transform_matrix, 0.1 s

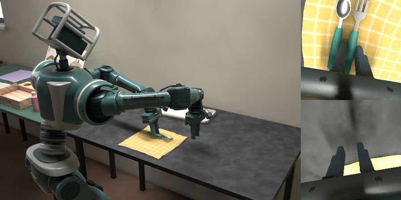R 495 -325 847, 1 0 -100, -98 -21 -1, 24. L 421 -122 809, 5 -19 -98, -98 -21 0, 16. Base. Camera -573 -1292 1620, 59 71 -38, 76 -65 -3
right matrix: 0.206 -0.978 0.010 0.495 -0.978 -0.206 0.002 -0.325 0.000 -0.010 -1.000 0.847; gripper: 0.024
left matrix: 0.210 -0.977 0.046 0.421 -0.958 -0.215 -0.190 -0.122 0.195 -0.004 -0.981 0.809; gripper: 0.016
base: 0.000 0.000 0.000

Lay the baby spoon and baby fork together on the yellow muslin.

right matrix: 0.206 -0.979 0.011 0.496 -0.979 -0.206 -0.001 -0.325 0.004 -0.010 -1.000 0.847
left matrix: 0.208 -0.977 0.050 0.421 -0.957 -0.214 -0.196 -0.121 0.202 -0.007 -0.979 0.797; gripper: 0.031
